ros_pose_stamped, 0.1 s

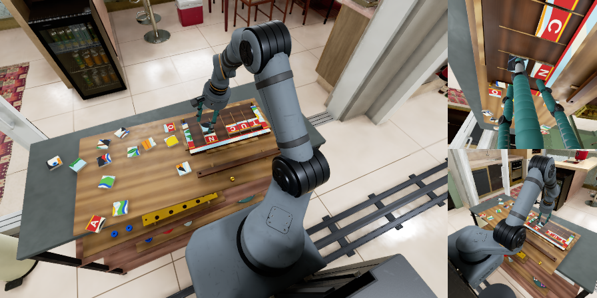R 593 -35 86, 15 20 -97, -60 -76 -25, 66. Base. Camera 6 141 767, 52 -22 -82, -39 -92 0
pose: {position: {x: 0.5928, y: -0.0351, z: 0.0855}, orientation: {x: -0.937, y: 0.324, z: -0.041, w: 0.121}}
gripper: {position: 0.0661}
base: {forward: 0.0000, left: 0.0000, turn_left: 0.000}

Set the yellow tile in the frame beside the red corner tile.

pose: {position: {x: 0.6058, y: 0.0178, z: 0.0857}, orientation: {x: -0.894, y: 0.428, z: -0.053, w: 0.120}}
